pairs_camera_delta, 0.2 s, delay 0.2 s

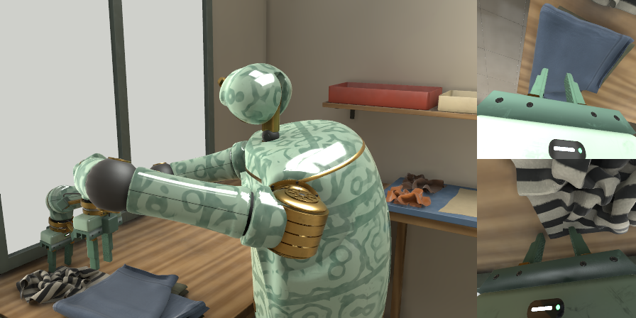R -527 311 1498, -14 94 31, -49 21 -85, 48. L -319 235 1178, 1 97 25, 45 -22 87, 33. Base. Camera 685, -1 -97 -25

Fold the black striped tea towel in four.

R: position x=+0 y=+3 z=+1 rotation rx=+0.5 ry=+0.0 rz=-0.1 grip=-5 | L: position x=-1 y=+0 z=+0 | base forward=+0 left=+0 turn_left=+0.0
